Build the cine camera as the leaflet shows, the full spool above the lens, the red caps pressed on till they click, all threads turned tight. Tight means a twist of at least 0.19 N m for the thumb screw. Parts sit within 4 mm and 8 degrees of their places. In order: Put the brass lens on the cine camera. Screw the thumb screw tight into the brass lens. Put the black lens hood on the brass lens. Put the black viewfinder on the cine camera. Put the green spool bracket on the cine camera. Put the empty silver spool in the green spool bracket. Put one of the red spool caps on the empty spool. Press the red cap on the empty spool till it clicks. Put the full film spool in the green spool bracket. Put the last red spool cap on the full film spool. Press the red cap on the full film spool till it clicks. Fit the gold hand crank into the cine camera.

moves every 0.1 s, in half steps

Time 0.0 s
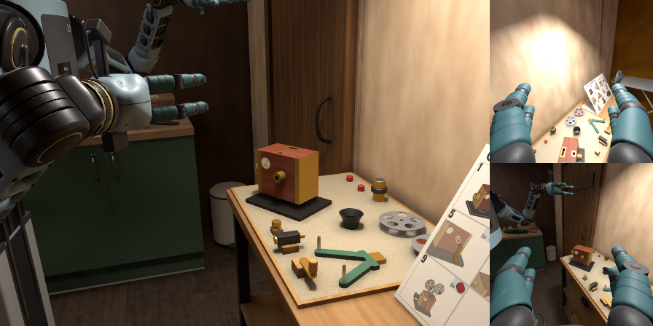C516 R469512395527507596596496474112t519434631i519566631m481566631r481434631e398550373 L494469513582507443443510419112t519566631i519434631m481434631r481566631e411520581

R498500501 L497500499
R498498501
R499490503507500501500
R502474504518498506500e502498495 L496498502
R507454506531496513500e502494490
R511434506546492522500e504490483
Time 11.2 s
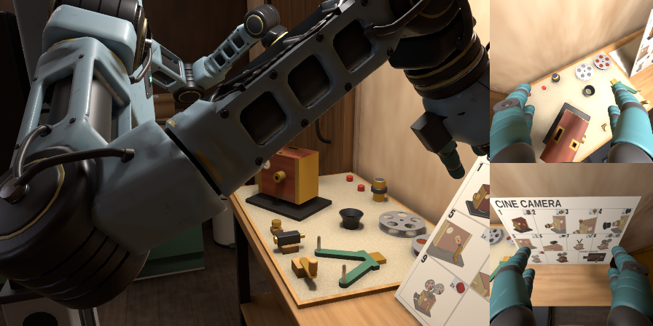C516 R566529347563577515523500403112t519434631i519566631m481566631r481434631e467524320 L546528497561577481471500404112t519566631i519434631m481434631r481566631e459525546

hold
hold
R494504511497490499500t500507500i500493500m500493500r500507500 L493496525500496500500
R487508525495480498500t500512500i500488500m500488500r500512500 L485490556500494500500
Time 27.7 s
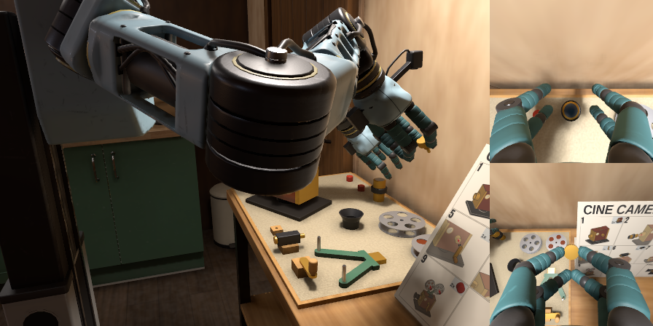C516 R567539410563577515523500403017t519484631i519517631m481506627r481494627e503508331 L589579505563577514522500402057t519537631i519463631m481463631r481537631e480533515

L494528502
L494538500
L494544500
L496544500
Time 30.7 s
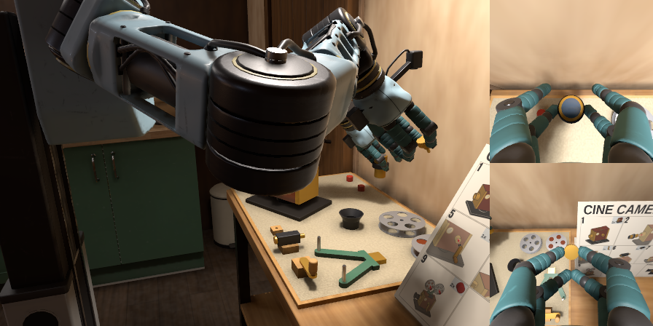C516 R566539410563577515523500403017t519484631i519517631m481506627r481494627e503508331 L589572505563576514522500402057t519537631i519463631m481474632r481526632e480533517

L498382501
L498384501e521464515
L498386501e523460512
L498394501e524460510
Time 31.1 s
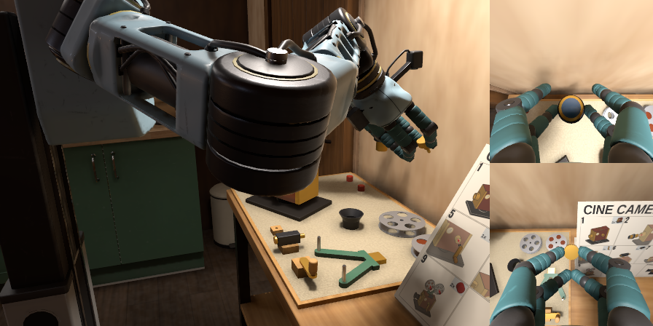C516 R567539410563577515523500403017t519484631i519517631m481506627r481494627e503508331 L589554505563576514522500402057t519537631i519463631m481474632r481526632e482528520

L496414502
L496436502
L496462502
L498480501
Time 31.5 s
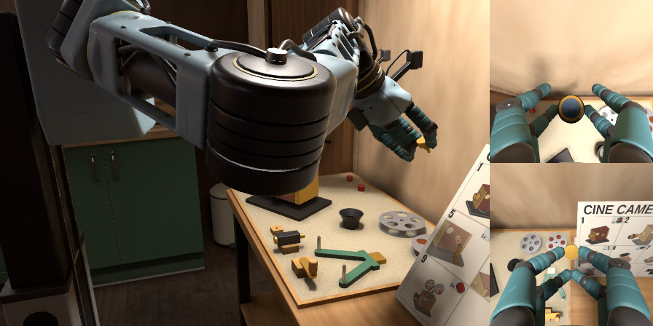C516 R567539410563577515523500403017t519484631i519517631m481506627r481494627e503508331 L589542505563576514522500402057t519537631i519463631m481474632r481526632e485524521

hold
hold
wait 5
L496488502
L494478500
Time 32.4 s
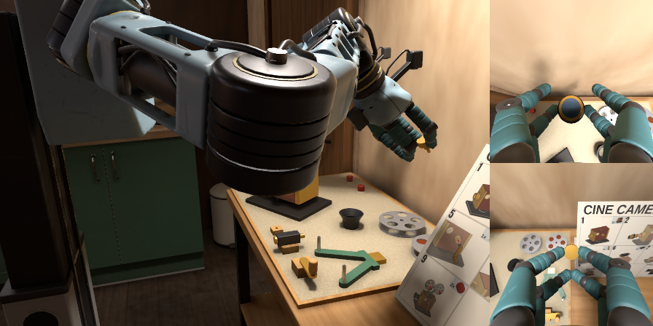C516 R567539410563577515523500403017t519484631i519517631m481506627r481494627e503508331 L589541505563577514522500402057t519537631i519463631m481474632r481526632e485523520

L484468503500504500500
L466464508500508500500
L439468515500516500500
L412478522498522501500
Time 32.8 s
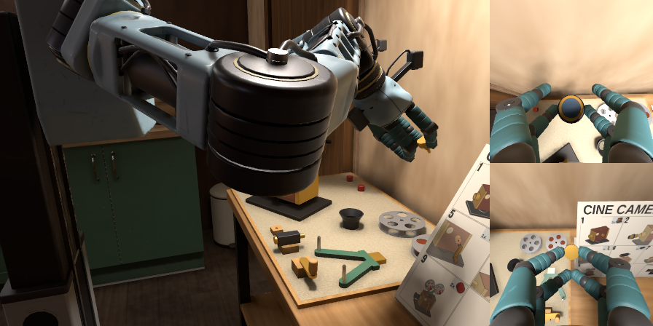C516 R567539409563577515523500403017t519484631i519517631m481506627r481494627e503508331 L585536506563577512518500402057t519537631i519463631m481474632r481526632e483524523

L387492530500528500500e418534578
L371504533500532500500e400532586
L361510535501536502500
L359512536499536503500
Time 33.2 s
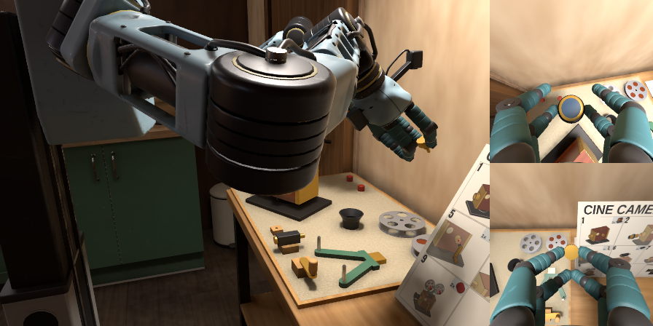C516 R567539410563577515523500403017t519484631i519517631m481506627r481494627e503508331 L569536510565576503505500400058t519537631i519463631m481474632r481526632e468529536

L366512533499536503500
L377510528499532503500
L403508522501526502500
L428506515501520502500
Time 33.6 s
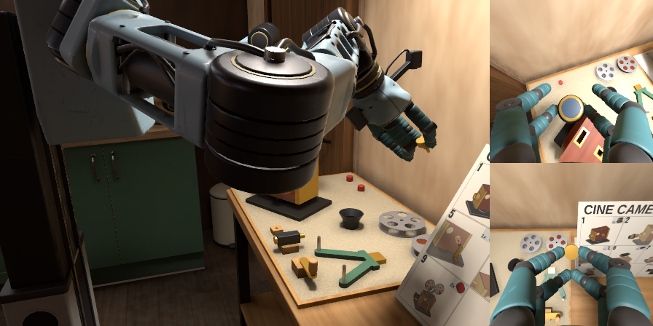C516 R566539410563577515523500403017t519484631i519517631m481506627r481494627e503508331 L547538515564576490485500401058t519537631i519463631m481474632r481526632e449530547

L457502507
L477502503
hold
hold
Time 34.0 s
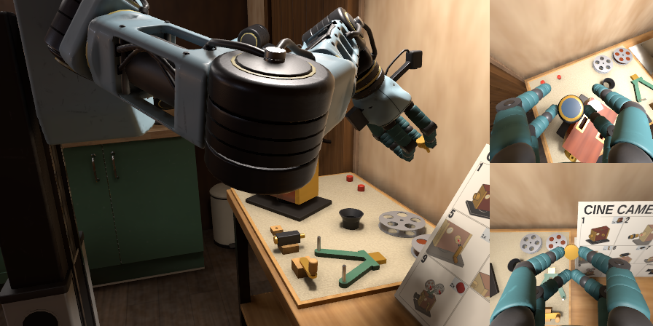C516 R566539410563577515523500403017t519484631i519517631m481506627r481494627e504508331 L542539516563577487479500402058t519537631i519463631m481474632r481526632e443529550

hold
hold
B499503502
B497511507
B493523515
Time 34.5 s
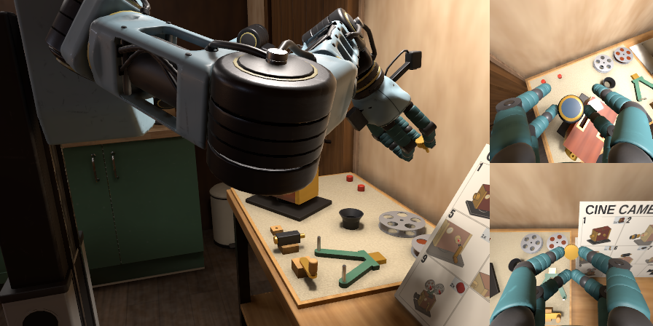C516 R566539411562577516524501403017t519484631i519517631m481506627r481494627e503508333 L541538518562577488480500402058t519537631i519463631m481474632r481526632e441529551

B489535524
Rt500509497i500482493 B485545532
B483554537
B481560541
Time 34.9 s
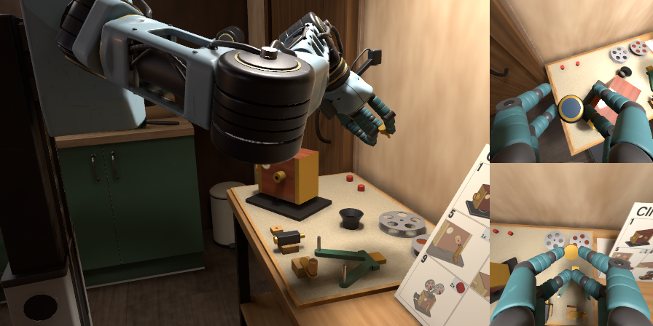C516 R558539439561577521532500405017t519484631i519516631m481506627r481494627e502508356 L523539543563577493489500401058t519537631i519463631m481474632r481526632e421529567

B479563543
B478563544
B479561543
B481557540
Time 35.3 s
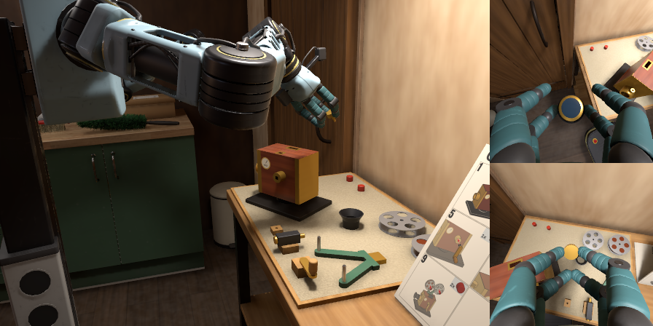C516 R541538478558577528543500410017t519483631i519516631m481506627r481494627e496508388 L494539577564577500501500400058t519537631i519463631m481474632r481526632e390529588

B484550535
B487541528
B490531521
B494519513
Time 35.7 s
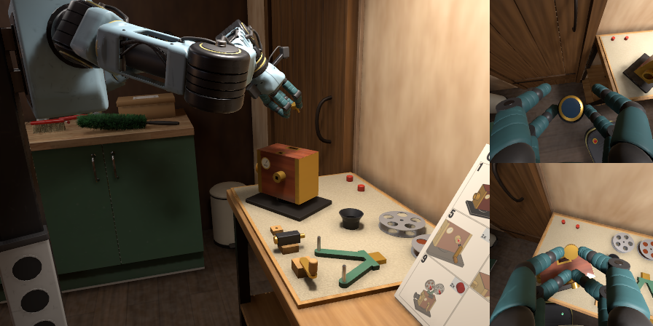C516 R526538504556577533551500414017t519483631i519516631m481506627r481494627e490508410 L471539599564577505509499400058t519537631i519463631m481474632r481526632e368529600

hold
hold
hold
hold
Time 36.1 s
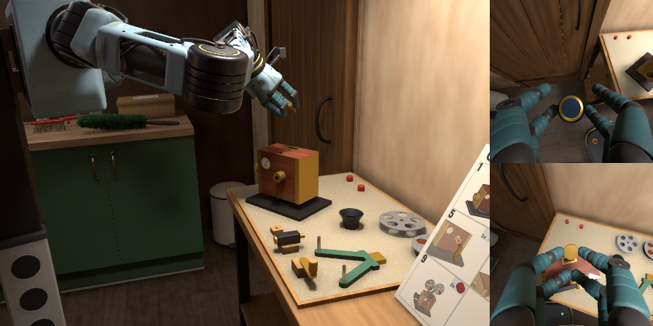C516 R526539505555577533552500414017t519483631i519516631m481506627r481494627e489508412 L470538599564577506510500401058t519537631i519463631m481474632r481526632e365529602

hold
hold
hold
hold
